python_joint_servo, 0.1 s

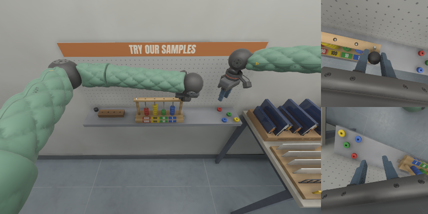R joints 114 61 -123 117 -85 74 -162, 684 -347 216, 0 0 -100, -56 83 0, 38. L joints 85 17 -94 113 48 -91 -83, 708 -138 197, 57 -1 -82, -1 -100 0, 29. Torso joints 758. Base. Head 0 44. Camera 147 -5 670, 72 0 -70, -1 -100 0
right.servo_j([1.998, 1.061, -2.146, 2.037, -1.483, 1.300, -2.829])
right.gripper.move(0.038)
left.servo_j([1.478, 0.300, -1.641, 1.973, 0.835, -1.580, -1.452])
left.gripper.move(0.029)
torso.move(0.758)
base.move(0.000, 0.000, 0.000)
head.move(-0.009, 0.764)

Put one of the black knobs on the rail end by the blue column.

left.gripper.move(0.023)
base.move(0.000, 0.000, 0.001)
head.move(-0.007, 0.763)
